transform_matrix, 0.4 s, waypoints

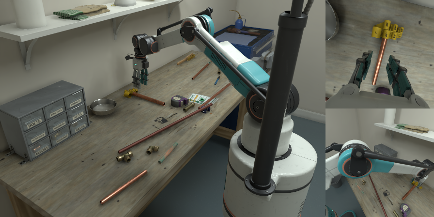R 837 -303 106, 7 0 -100, -4 -100 0, 50. Camera -138 884 786, 50 -72 -49, -83 -56 -1
matrix: 0.997 -0.038 0.069 0.837 -0.038 -0.999 -0.004 -0.303 0.070 0.001 -0.998 0.106; gripper: 0.050

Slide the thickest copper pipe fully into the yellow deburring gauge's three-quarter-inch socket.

done
